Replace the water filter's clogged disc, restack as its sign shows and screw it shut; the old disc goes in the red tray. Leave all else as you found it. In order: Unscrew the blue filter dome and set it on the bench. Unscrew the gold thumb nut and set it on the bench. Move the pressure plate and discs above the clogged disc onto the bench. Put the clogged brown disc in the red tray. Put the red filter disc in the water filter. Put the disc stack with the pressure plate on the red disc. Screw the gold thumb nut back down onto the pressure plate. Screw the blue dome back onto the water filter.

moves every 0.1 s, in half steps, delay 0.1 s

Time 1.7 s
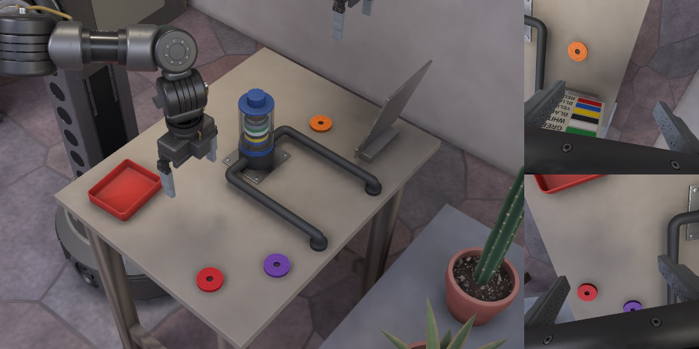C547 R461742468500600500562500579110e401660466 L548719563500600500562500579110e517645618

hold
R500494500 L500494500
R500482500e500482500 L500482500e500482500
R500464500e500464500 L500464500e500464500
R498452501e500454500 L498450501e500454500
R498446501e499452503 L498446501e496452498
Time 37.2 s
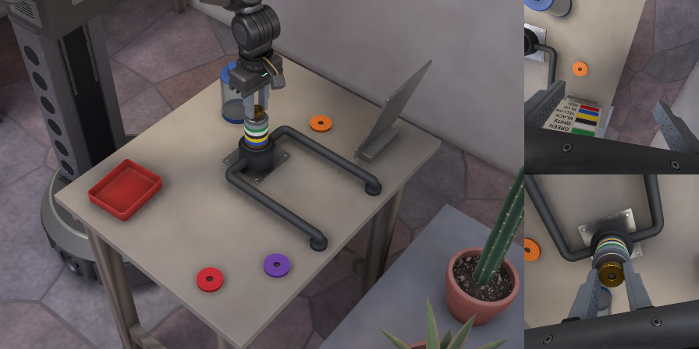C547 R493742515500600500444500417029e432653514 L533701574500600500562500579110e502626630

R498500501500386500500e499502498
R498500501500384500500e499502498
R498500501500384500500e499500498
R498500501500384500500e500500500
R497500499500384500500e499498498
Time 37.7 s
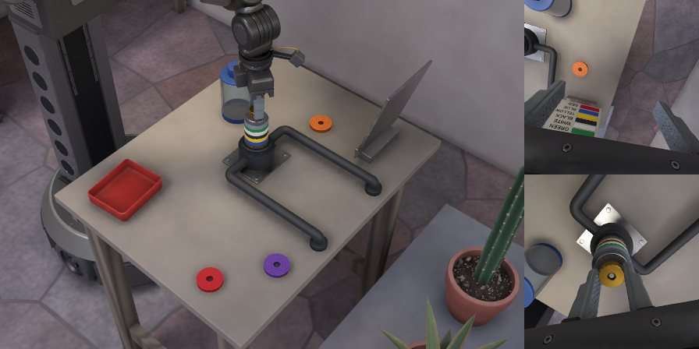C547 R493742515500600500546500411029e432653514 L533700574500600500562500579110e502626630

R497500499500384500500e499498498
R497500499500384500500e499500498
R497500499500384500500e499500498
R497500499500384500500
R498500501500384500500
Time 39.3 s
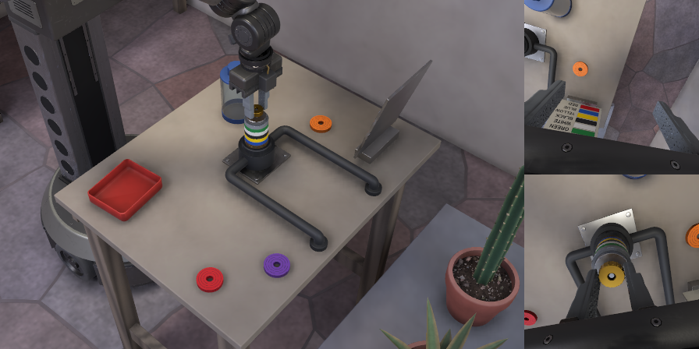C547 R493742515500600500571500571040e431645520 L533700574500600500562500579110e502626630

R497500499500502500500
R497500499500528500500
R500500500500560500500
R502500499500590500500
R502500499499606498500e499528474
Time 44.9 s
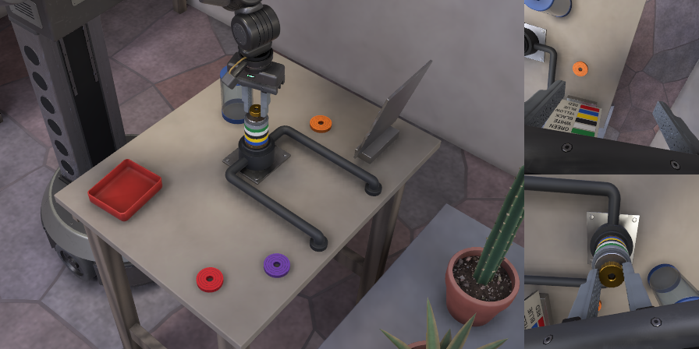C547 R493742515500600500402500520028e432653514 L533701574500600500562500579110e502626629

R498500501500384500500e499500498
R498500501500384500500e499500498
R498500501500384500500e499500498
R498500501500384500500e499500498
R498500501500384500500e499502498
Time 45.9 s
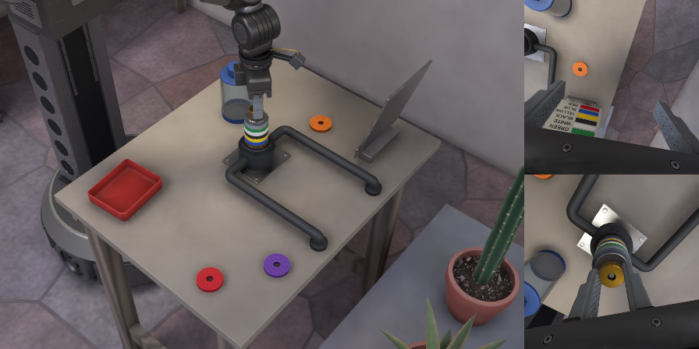C547 R494742515500600500536500407028e432653514 L533701574500600500562500579110e502626630

R497500499500384500500e499498498
R497498499500384500500e499498498
R497498499500384500500e500498500
R497498499500384500500
R497498499500384500500
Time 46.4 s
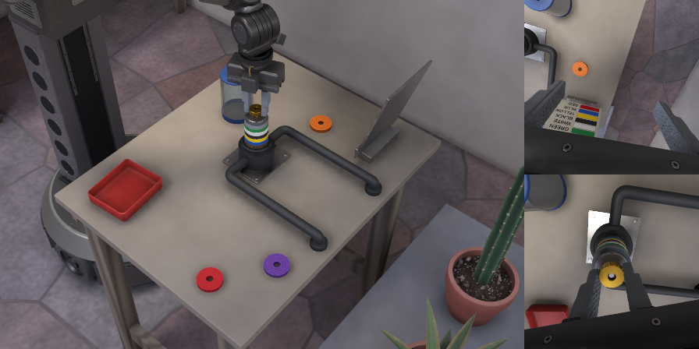C547 R493742515500600500599500486028e431651514 L533701574500600500562500579110e502626630

R497498499500386500500
R500496500500400500500
R500494500500418500500
R500494500500452500500
R500496500500482500500
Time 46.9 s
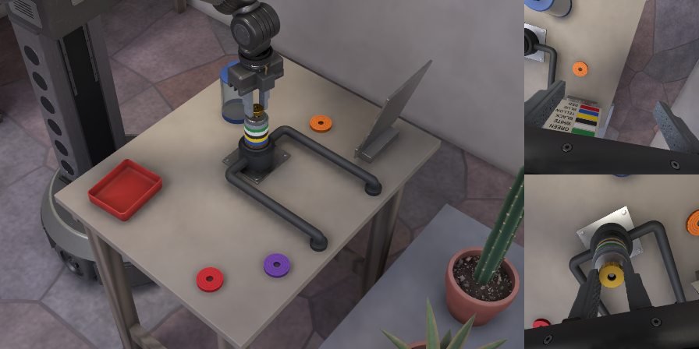C547 R493741515500600500573500568028e431645520 L533701574500600500562500579110e502626629

hold
hold
R499482498499502498500
R496464498499506498500
R487456487500514500500
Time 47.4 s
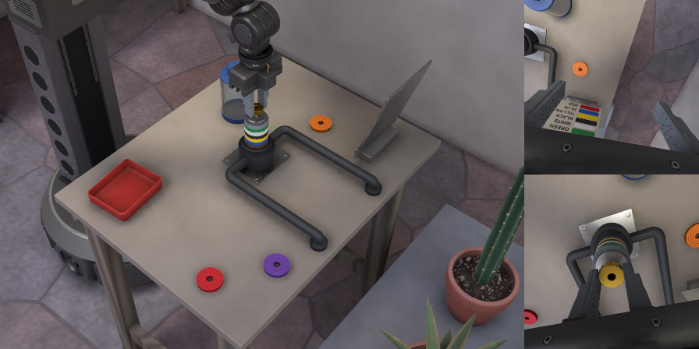C547 R493738515500600500571500570028e430642520 L533701574500600500562500579110e502626629

R474462472501522502500
R459488450500536500500
R445518433500548500500
R440544427500560500500
R439556428500566500500e462542409
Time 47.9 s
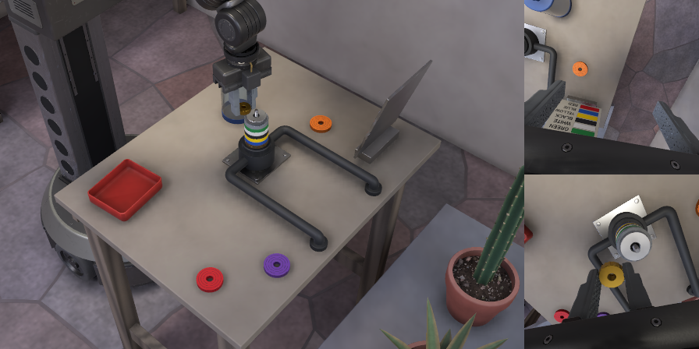C547 R484736503500600500589500545028e421640508 L533700574500600500562500579110e502626630

R442566433500570500500e461566401
R446570435500570500500e461574408
R448578438501568502500e464582418
R453582445500566500500e468578435
R458586453500560500500e471582447
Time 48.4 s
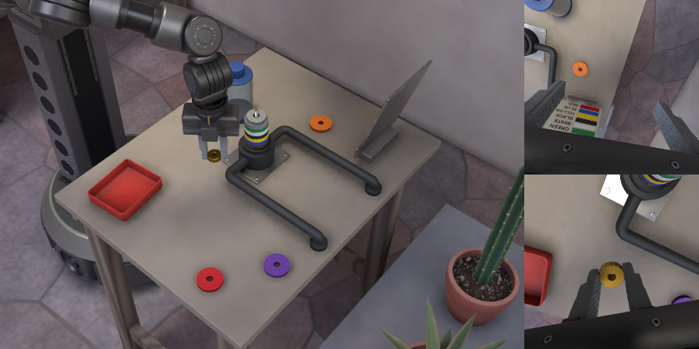C547 R469755486500600501599500483028e411659485 L533700574500600500562500579110e502626630

R466588460500554500500e475584456
R478578474500538500500e488570475
R488564486498526501500
R498544497
R500528500
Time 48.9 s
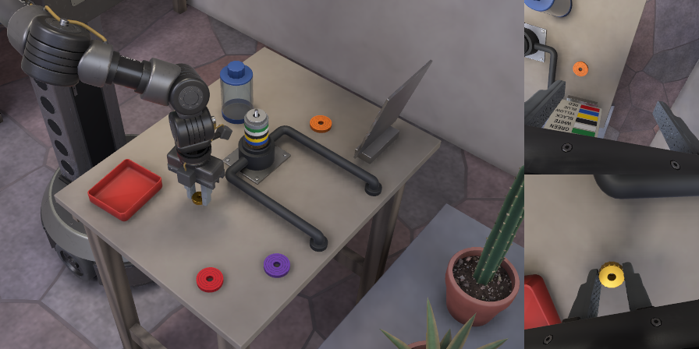C547 R462775478499600500585501447028e409676479 L533701574500600500562500579110e502626629

R500514500499500498500
hold
R499500503
hold
R501500502500500500540
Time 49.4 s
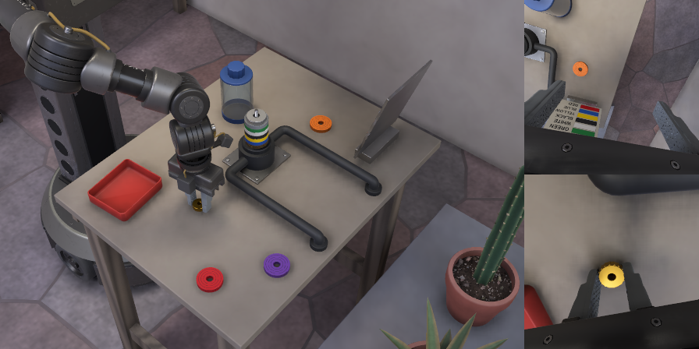C547 R462778478500600500585500447028e409677479 L533700574500600500562500579110e502626629

R500500500500500500540
R500500500500500500540
hold
hold
hold
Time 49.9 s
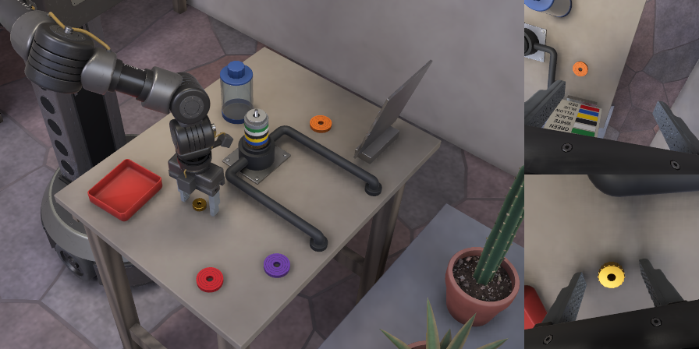C547 R463778478500600500585500447072e409677479 L533700574500600500562500579110e502626629

R500496500
R500482500500502500500
R501460502500506500500
R505432507500518500500
R510410515500534500500
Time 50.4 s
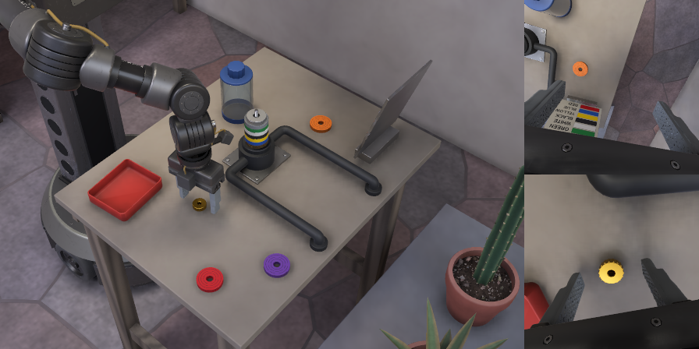C547 R463772479500600500583500444072e408672479 L533701574500600500562500579110e502626629

R521400527500550500500
R531402539501558502500
R541408550501564502500e529448539
R548416557500568500500e538444552
R554424565500570500500e544442564
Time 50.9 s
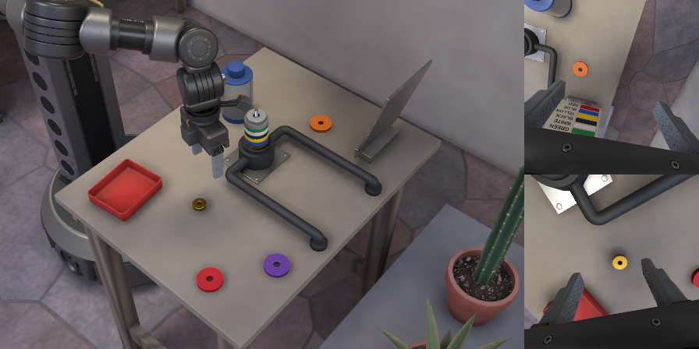C547 R471747488500600500546500411072e413658486 L533700574500600500562500579110e502626629

R558434572500570500500e548450574
R565442577500568500500e551464579
R565458577500562500500e555478584
R561480572500552500500e554496579
R551504560500540500500
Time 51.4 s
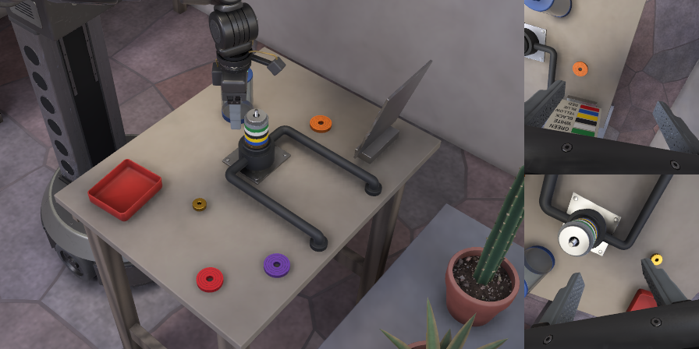C547 R487732507500600500487500401072e427650508 L533700574500600500562500579110e502626629

R534534540502526499500
R518562519502516499500
R505580504
R502588499500502500500
R499580498
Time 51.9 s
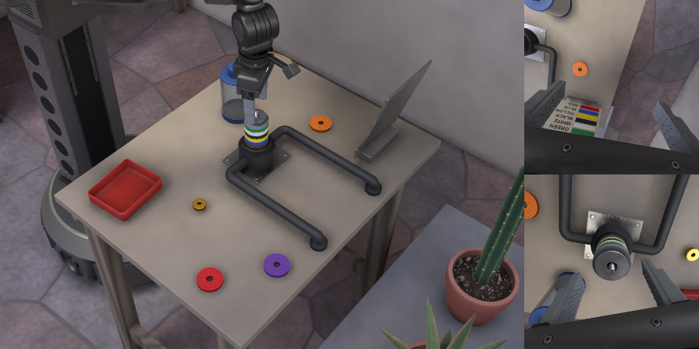C547 R493745515500600500469500405072e433662511 L533700574500600500562500579110e502626630

R501568502
R498550501
R500534500
R499516498
hold
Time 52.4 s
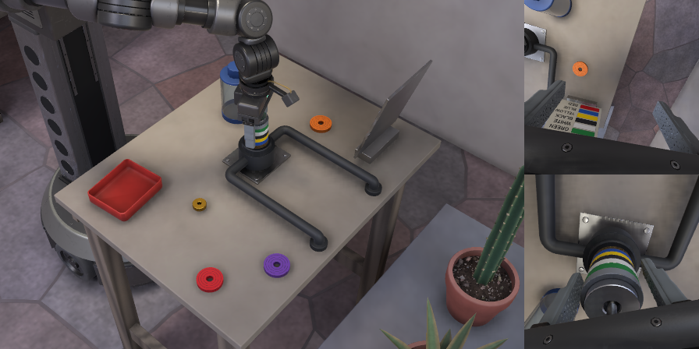C547 R493760515500600500469500405072e435670510 L533700574500600500562500579110e502626630

hold
hold
R500500500500500500460
R500500500500500500460
R498500501500500500460
R498500501500500500460
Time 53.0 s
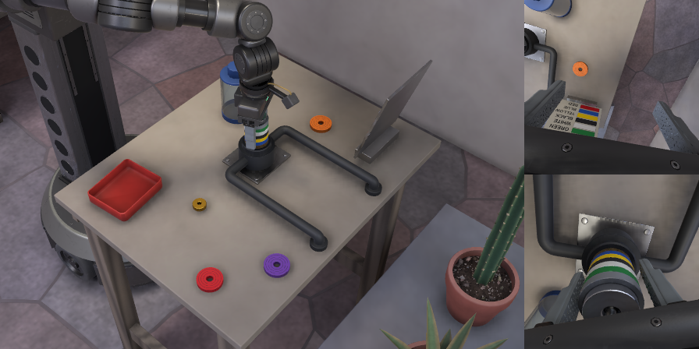C547 R493760515500600500469500405054e435670510 L533701574500600500562500579110e502626630

R499500498500500500460
R500500500500500500490
R500490500500500500490
R501474502500500500490
R501450502
R498422501
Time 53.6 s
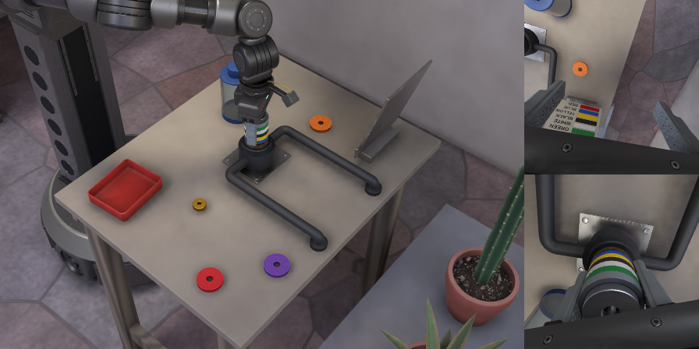C547 R493757515500600500469500405054e434667510 L533701574500600500562500579110e502626630

R498408501
R498408501
R489424505e483442507
R474444508e472448488
R449474513e460458462
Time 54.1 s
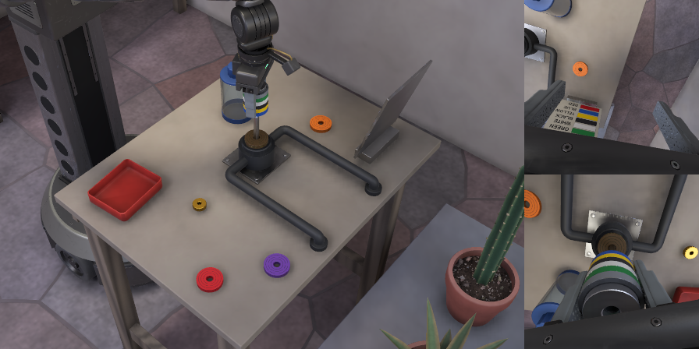C547 R492735516500600500469500405054e430652511 L533701574500600500562500579110e502626630

R424502520500500500500e449468443
R410526525e449486436
R407542527e456508438
R413558528e467526445
R420568525e478538454
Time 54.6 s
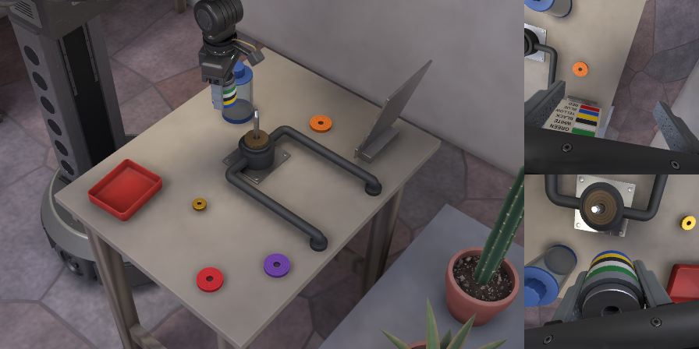C547 R471740522501600500469500405054e418650495 L533700574500600500562500579110e502626629

R428576522e487544463
R436582519e495552472
R448588516e502568474
R460594513
R474588508
